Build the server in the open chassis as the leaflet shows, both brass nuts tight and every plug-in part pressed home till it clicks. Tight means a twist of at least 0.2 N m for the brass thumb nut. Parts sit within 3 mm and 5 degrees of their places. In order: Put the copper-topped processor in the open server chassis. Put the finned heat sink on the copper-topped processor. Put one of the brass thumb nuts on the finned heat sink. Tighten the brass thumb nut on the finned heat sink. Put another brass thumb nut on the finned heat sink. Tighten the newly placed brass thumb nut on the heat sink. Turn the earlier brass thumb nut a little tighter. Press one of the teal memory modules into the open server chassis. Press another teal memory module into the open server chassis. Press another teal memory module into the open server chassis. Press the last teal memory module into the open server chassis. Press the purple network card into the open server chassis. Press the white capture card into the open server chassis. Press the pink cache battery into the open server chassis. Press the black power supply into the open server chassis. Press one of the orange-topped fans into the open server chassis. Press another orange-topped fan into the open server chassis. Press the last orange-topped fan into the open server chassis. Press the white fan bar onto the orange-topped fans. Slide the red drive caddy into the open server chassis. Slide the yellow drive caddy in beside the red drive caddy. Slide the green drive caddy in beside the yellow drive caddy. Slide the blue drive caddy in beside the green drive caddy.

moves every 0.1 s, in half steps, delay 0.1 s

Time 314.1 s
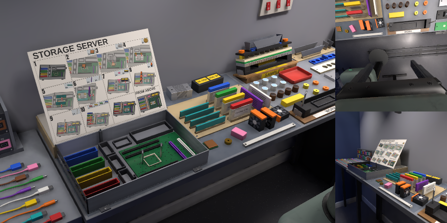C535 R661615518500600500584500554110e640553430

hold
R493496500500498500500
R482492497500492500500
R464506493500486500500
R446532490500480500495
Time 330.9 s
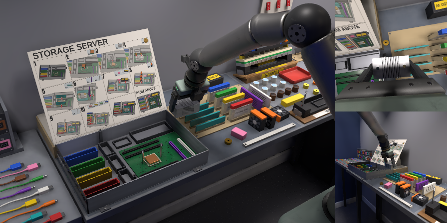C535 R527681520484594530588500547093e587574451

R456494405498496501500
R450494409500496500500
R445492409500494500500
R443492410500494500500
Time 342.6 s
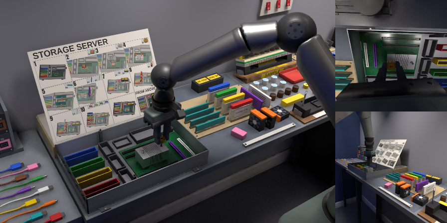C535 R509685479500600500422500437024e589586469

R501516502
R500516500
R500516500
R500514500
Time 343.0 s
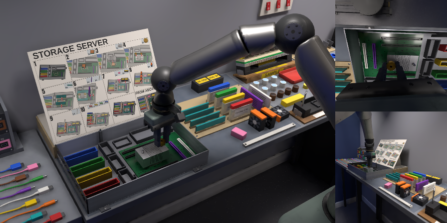C535 R509689479500600499422500437024e588587470

hold
hold
R500500500
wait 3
R500504500500546500500
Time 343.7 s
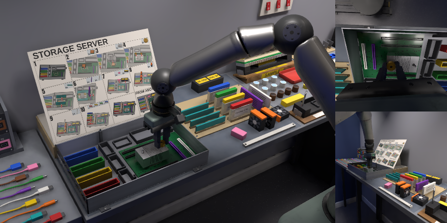C535 R509690479500600500422500437023e588588470

R501506502500590500500
R501508502501604497500
R501508502501606497500
R501508502502606499500
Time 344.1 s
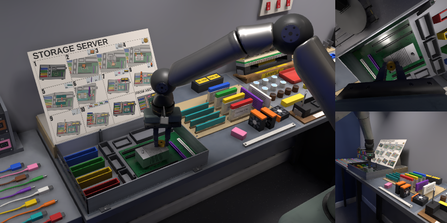C535 R509690479500600499400500496023e585586466

R501508502501606497500
R501508502501606497500
R501506502501606497500
R501506502501606497500
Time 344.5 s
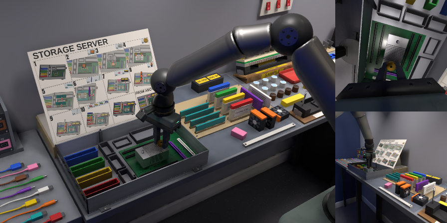C535 R509690479500600499428500569023e582583459

R503506501501606497500
R503506501501606497500
R503506501501608497500
R503506501501608497500
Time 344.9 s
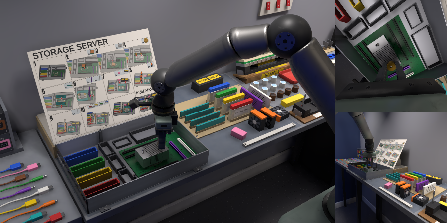C535 R508690479500600500501500600023e579582452

R503506501499606498500
R503506501499606498500
R502506499501606497500
R502506499501606497500
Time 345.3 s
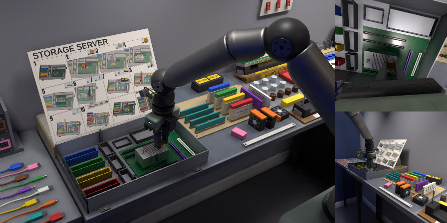C535 R509690480500600500573500568023e576581446

R502506499499606498500
R502506499499606498500
R502506499499606498500
R502506499499608498500
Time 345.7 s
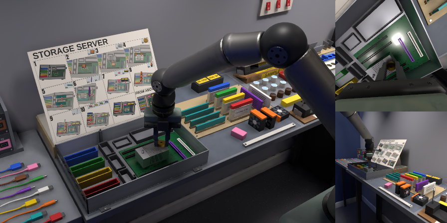C535 R509690480500600500600500494023e573581439

R502506499499606498500
R500506500501606497500
R500506500501606497500
R500506500499606498500
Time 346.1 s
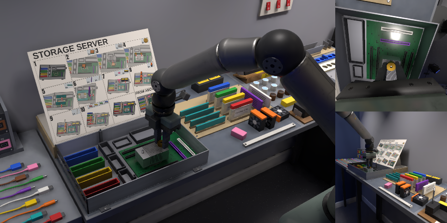C535 R509690480500600500564500423023e569583433

R500506500499608498500
R500506500499606498500
R500506500499598498500
R498506501499562498500
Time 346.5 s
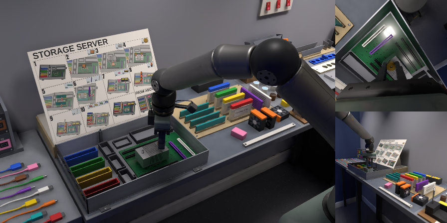C535 R509690479500600499489499401023e566585426

hold
hold
R498506501500502500500
hold
